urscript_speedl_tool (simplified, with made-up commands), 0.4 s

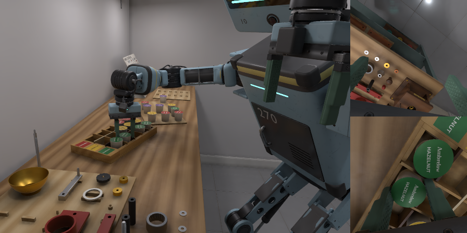R -171 366 859, 0 100 1, -93 0 -36, 44. L 195 94 374, 0 100 0, 33 0 -94, 110. Base. Camera 421, 2 31 95, 100 -5 0

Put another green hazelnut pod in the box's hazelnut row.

right: speedl(in_tool([0.000, 0.000, 0.002, 0.00, 0.00, 0.02]), a=5)
right: rq_move(117)
left: speedl(in_tool([0.000, 0.000, 0.000, 0.00, 0.00, 0.00]), a=5)
left: rq_move(0)
set_base([0.000, 0.000, 0.000])
